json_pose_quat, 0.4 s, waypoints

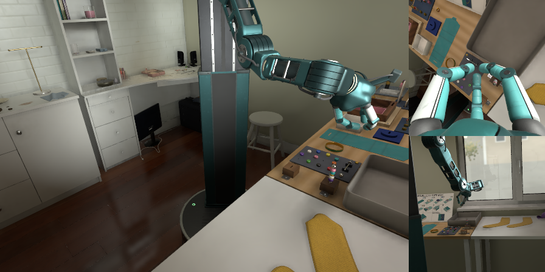R 400 371 215, -20 53 -82, 66 -54 -52, 12, tips 0 -15 152, 12 7 152, -12 7 152. Base. Camera 1019 -11 501, -89 -7 -45, -6 100 -5
{"arm": {"position": [0.400, 0.371, 0.215], "rotation": [0.299, -0.878, -0.373, -0.012], "gripper": 0.012, "thumb": [0.000, -0.015, 0.152], "index": [0.012, 0.007, 0.152], "middle": [-0.012, 0.007, 0.152]}, "base": [0.000, 0.000, 0.000]}

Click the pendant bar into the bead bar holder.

{"arm": {"position": [0.317, 0.405, 0.233], "rotation": [0.352, -0.860, -0.358, 0.090], "index": [0.011, 0.007, 0.152], "middle": [-0.012, 0.008, 0.152]}}
